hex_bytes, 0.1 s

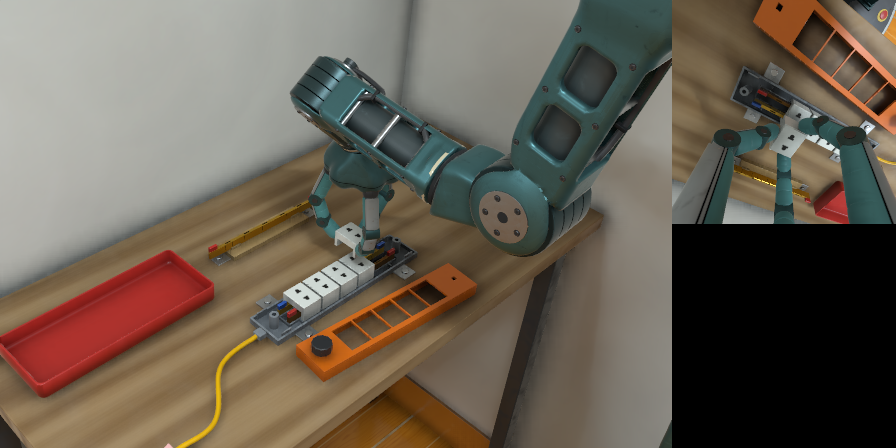R 64 669 855, 0 100 0, -72 0 -70, 32, tips 0 -15 151, 25 14 152, -25 14 152. Base. Camera 733, 3 61 79, 100 -5 0

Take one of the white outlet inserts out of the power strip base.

78D8CD807800800800E27800800800800800800800800800800800800
